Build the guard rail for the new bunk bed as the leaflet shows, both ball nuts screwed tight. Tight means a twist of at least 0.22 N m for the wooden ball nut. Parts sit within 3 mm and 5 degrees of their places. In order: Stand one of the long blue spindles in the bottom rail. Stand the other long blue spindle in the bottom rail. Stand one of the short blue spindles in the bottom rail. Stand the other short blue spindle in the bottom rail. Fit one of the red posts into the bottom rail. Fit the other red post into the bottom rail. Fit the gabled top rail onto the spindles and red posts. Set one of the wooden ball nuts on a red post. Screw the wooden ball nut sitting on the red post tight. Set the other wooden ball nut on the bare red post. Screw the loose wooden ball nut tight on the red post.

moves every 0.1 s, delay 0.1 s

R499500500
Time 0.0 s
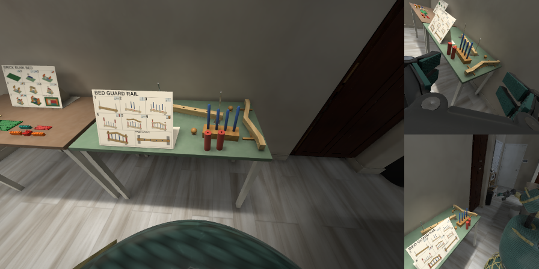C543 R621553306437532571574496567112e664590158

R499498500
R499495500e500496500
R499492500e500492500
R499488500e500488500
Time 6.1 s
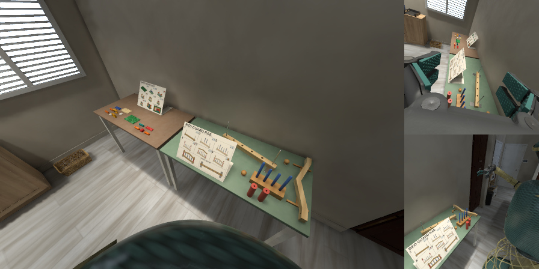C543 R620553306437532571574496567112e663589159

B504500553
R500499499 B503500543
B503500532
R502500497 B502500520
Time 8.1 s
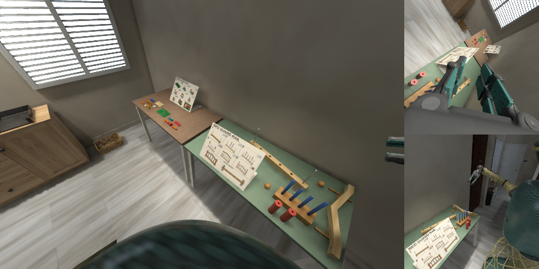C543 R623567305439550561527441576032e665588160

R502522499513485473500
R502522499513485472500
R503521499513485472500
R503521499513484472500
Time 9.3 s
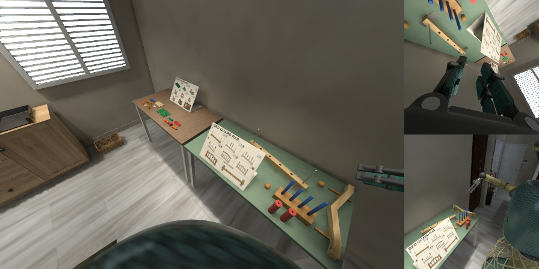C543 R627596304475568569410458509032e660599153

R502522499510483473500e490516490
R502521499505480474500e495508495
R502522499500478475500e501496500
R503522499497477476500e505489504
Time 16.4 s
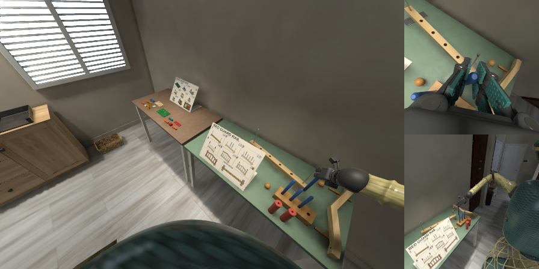C543 R647653342531577556587500451014e676559211

R494498554500497500500e492486555
R491498553501497500500e489489555
R488498553501497500500e487490554
R485499552e485492553
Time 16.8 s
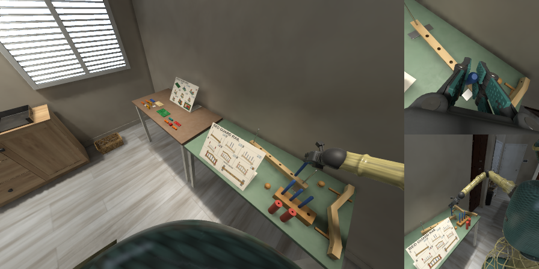C543 R646653366529577557589500455014e673552236

R482499551500498499500e483496552
R479499550501497499500
R476498549501497500500
R476498548500497500500
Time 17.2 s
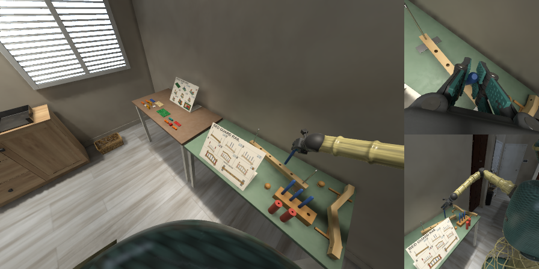C543 R639653389527577558591499458014e666549259

R477499546500497500500e478500542
R481506538e483508533
R488514525501499500500
R494518513
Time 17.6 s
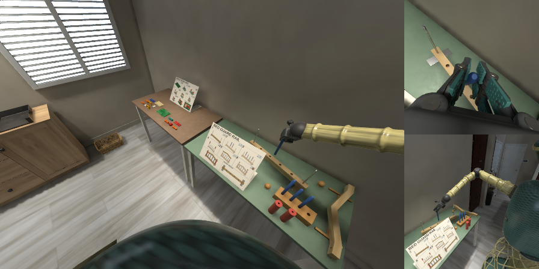C543 R630653408525577559592500461014e657549278

R497518505
R500511501
R500503499
hold
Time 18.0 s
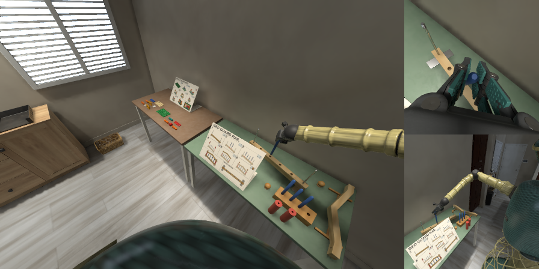C543 R628660412524577559592500462014e654553283

hold
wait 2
R500500499
hold
hold
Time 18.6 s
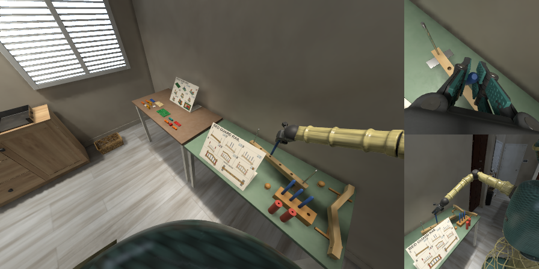C543 R629660412524577559592500462014e655553283

hold
R498505499
R497510499
R498511499
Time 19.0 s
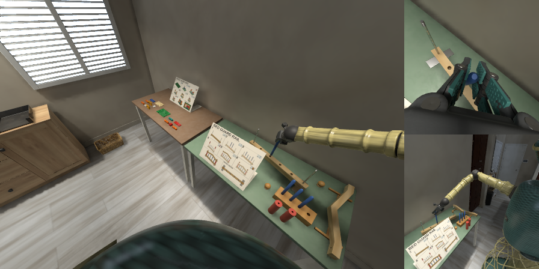C543 R628662411524577559592500462014e655554283

R499511500e501510501
R499514500
R499516500
R500513500
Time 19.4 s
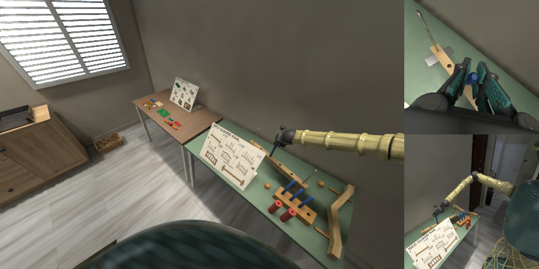C543 R628668411524577559592500462014e654558284

R500508500
R499504499
hold
hold
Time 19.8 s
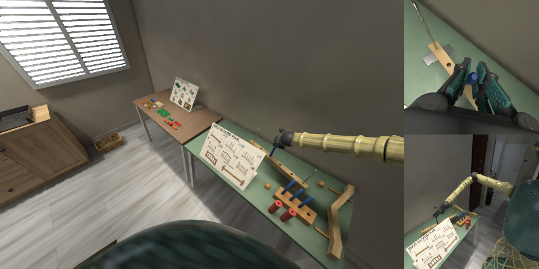C543 R628671411524577560592500462014e654560285

hold
R500499500499500500517
hold
hold
hold
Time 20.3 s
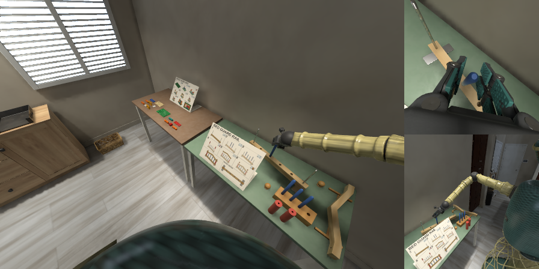C543 R628671411524577559592500462032e654559286

hold
hold
R498494496
R495488491
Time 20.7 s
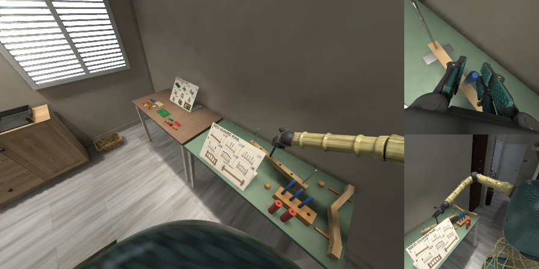C543 R628671411524577559592500462032e654559286

R493479483e509489484
R491473477e512486478
R491475473500502500500e511488479
R491481471500506500500
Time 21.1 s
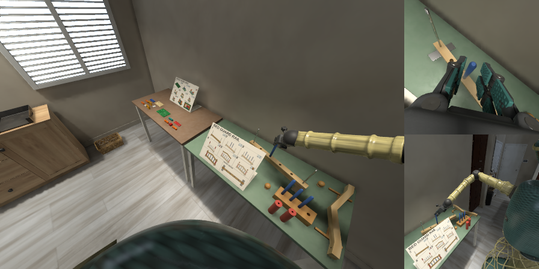C543 R625662403525577559592500462032e657555279

R491487464500510500500
R490488456500512500500e509494481
R490488452500514500500e509496481
R490488450499514500500e508497482
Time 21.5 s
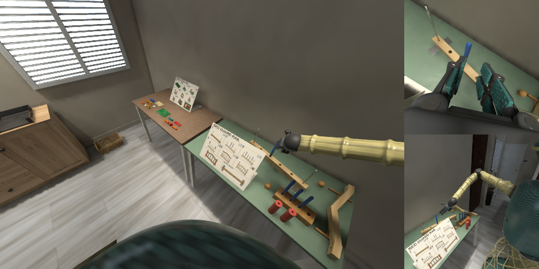C543 R621655386533577555586500448032e661551270

R489488451499514500500e508495482
R489488451499515500500e506495485
R489489451499515500500e505495487
R490490450499515500500e504496489
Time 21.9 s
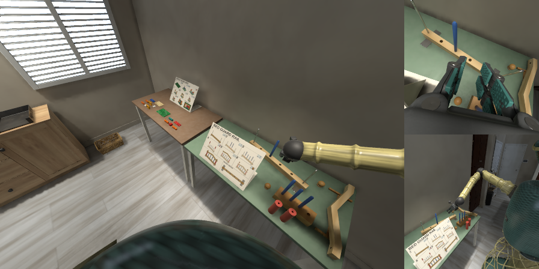C543 R616650365543577547573500432032e665549262

R489497449499515500500e503500493
R489504451499515500500e502504497
R490511456499514500500e501509501
R492514462499512499500e501510503
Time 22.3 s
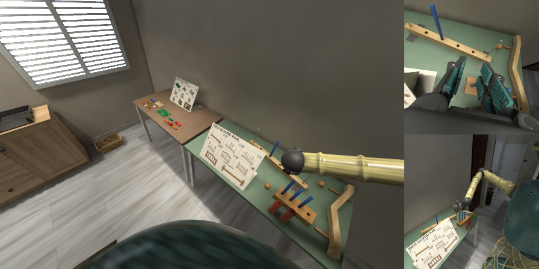C543 R611649344552577537557501418032e667550258

R496514474499509499500
R500512485499506500500
R503512494500503500500
R505512499
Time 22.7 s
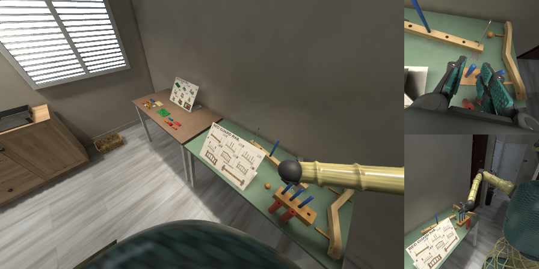C543 R610654334556577530548500412032e667553259

R504507501
hold
hold
hold
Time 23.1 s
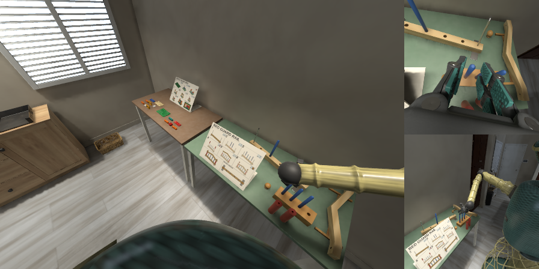C543 R612657334556577530547500412032e667554259

hold
R502505501
R504511502499500500500e501508501
R508520503
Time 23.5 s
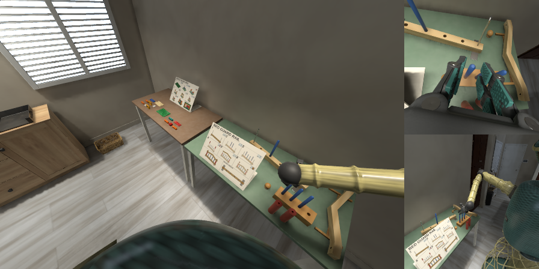C543 R612658335556577530547500412032e667554259

R512526504
R513525505
R512521506e501513500
R510516505
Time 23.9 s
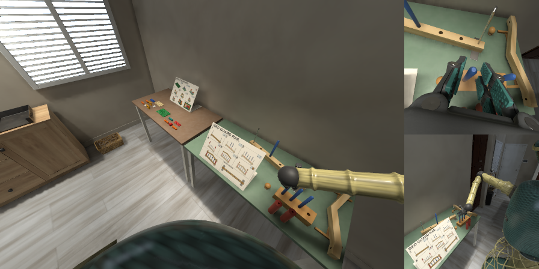C543 R617669337556577530547499412032e667559260

R508512504
R504505502
hold
R499499500
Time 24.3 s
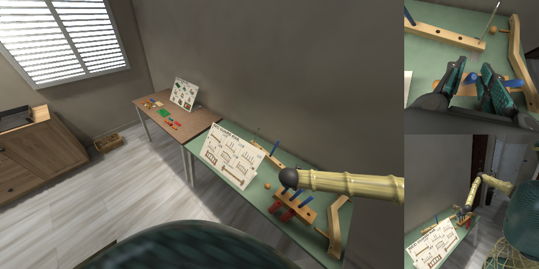C543 R620673338556577530547499412032e668562260

R499499500500500500468
hold
hold
R500500500
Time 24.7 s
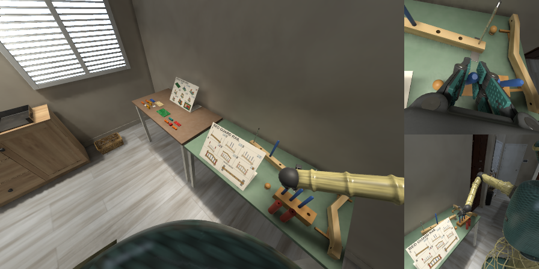C543 R620673338556577530547500412015e668562260

hold
hold
R500492500
R499483500
R499470500e502486490
